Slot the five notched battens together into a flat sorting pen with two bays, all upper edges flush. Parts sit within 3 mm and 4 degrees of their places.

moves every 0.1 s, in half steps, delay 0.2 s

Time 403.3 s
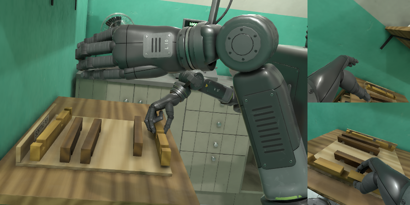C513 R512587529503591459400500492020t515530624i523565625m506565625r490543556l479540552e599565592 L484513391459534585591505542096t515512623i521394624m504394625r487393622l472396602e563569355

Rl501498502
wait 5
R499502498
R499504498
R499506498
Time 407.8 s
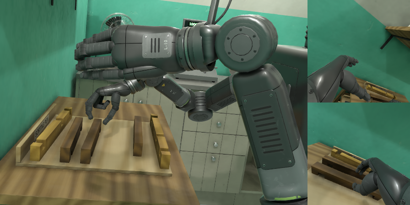C513 R457577510474593475404473501033t515523624i523571625m506571625r490540566l478539560e546573567 L484513391459534585591505542096t515512623i521394624m504394625r487393622l472396602e563569355

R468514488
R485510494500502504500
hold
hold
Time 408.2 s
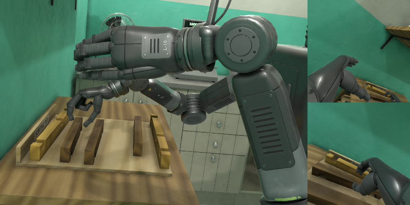C513 R447579506468592479405468502033t515523624i523571625m506571625r490540566l478539560e543574562 L484514391459534585591505542096t515512623i521394624m504394625r487393622l472396602e563569355

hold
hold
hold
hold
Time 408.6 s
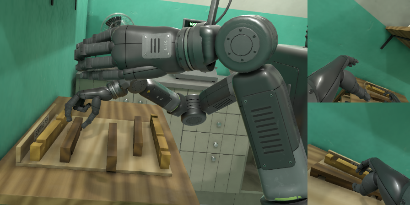C513 R447580506467592479406467502033t515523624i523571625m506571625r490540566l478539560e543574562 L484513391459534585591505542096t515512623i521394624m504394625r487393622l472396602e563569355

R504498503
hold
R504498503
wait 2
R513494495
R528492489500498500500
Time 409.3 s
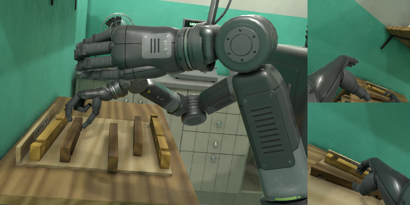C513 R447580506467592479406467502033t515523624i523571625m506571625r490540566l478539560e543574562 L484513391459534585591505542096t515512623i521394624m504394625r487393622l472396602e563569355

R546492479500496500500
R559494474501494502500
R564498471501494502500e524518505
R562500472500494500500
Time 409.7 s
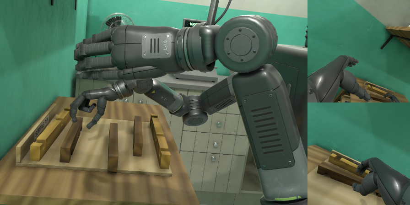C513 R454579503467592478406467500033t515523624i523571625m506571625r490540566l478539560e545575563 L484513391459534585591505542096t515512623i521394624m504394625r487393622l472396602e563569355

R549502477499494498500
R535502485
R517502493500498500500
hold
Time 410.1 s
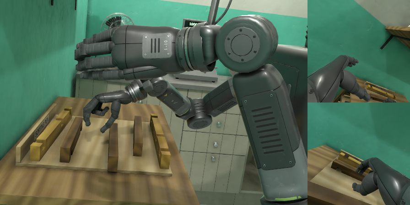C513 R464579498468592477406467497033t515523624i523571625m506571625r490540566l478539560e549578564 L484513391459534585591505542096t515512623i521394624m504394625r487393622l472396602e563569355

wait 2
R503498501
R503502501
R503510501
R501518502
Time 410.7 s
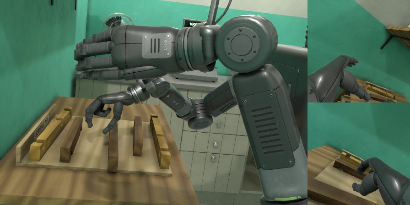C513 R465580498468592477406467497033t515523624i523571625m506571625r490540566l478539560e550578564 L484513391459534585591505542096t515512623i521394624m504394625r487393622l472396602e563569355

R501522502
R501520502
R504510503
R510504501
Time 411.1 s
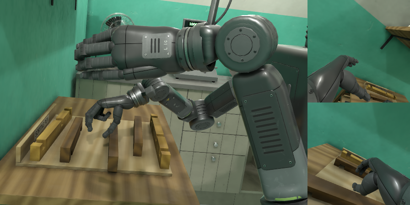C513 R465584498468592477406467497033t515523624i523571625m506571625r490540566l478539560e551579564 L484513391459534585591505542096t515512623i521394624m504394625r487393622l472396602e563569355

R517500502
R520498503
R523498503
R518498504t500498500
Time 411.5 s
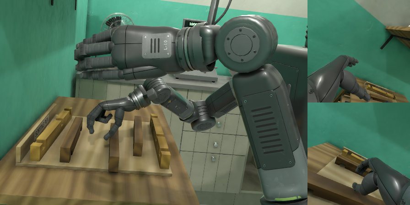C513 R466584498468592477406466497032t515524624i523571625m506571625r490540566l478539560e552580565 L484513391459534585591505542096t515512623i521394624m504394625r487393622l472396602e563569355

R513500502
R505496502e503504498
R501490502t500497501e497502495
R498482501
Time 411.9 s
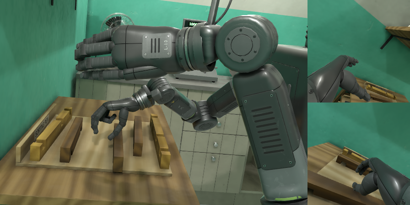C513 R469584498468592477406467497032t515524624i523571625m506571625r490540566l478539560e554580566 L484513391459534585591505542096t515512623i521394624m504394625r487393622l472396602e563569355

R498478501t500499500
R492474502t500501500
R478472510498504501500
R453472522498510501500t500501500
